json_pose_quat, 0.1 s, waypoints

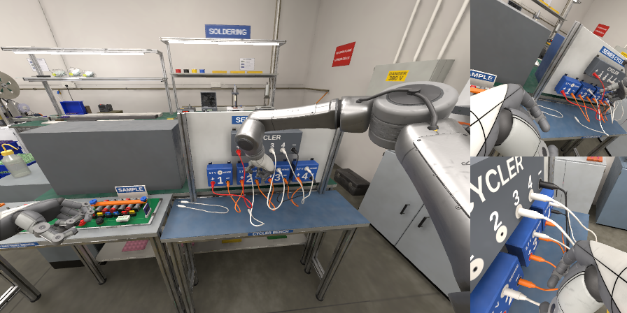R 697 -133 985, 44 28 -85, -2 -95 -32, 11, tips 17 31 122, 18 70 123, 7 47 80, -11 43 71. L 441 339 1022, -11 -88 -47, -99 8 9, 11, tips 17 -31 122, 18 -70 123, 7 -47 80, -11 -43 71. Base. Camera 147 -6 1340, 90 -7 -44, -8 -100 0
{"right": {"position": [0.697, -0.133, 0.985], "rotation": [0.157, -0.961, 0.044, -0.223], "gripper": 0.011, "thumb": [0.017, 0.031, 0.122], "index": [0.018, 0.070, 0.123], "middle": [0.007, 0.047, 0.080], "ring": [-0.011, 0.043, 0.071]}, "left": {"position": [0.441, 0.339, 1.022], "rotation": [0.404, 0.596, -0.615, 0.322], "gripper": 0.011, "thumb": [0.017, -0.031, 0.122], "index": [0.018, -0.070, 0.123], "middle": [0.007, -0.047, 0.080], "ring": [-0.011, -0.043, 0.071]}, "base": [0.000, 0.000, 0.000]}

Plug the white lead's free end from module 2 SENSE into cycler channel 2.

{"right": {"position": [0.631, -0.125, 1.010], "rotation": [0.119, -0.969, 0.021, -0.217], "thumb": [0.016, 0.031, 0.122], "ring": [-0.011, 0.044, 0.071]}, "left": {"rotation": [0.399, 0.600, -0.617, 0.318], "gripper": 0.010, "thumb": [0.016, -0.032, 0.122], "middle": [0.007, -0.047, 0.081], "ring": [-0.011, -0.043, 0.070]}}
